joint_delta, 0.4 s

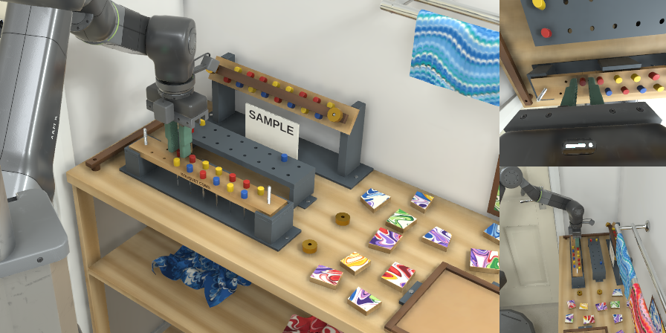R joints 39 52 70 0 58 25, 474 -424 82, 0 0 -100, -90 -43 0, 20. Torso joints 394. Camera -747 37 944, 73 -37 -57, -44 -90 1

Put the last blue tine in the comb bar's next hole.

R543504459500537457500
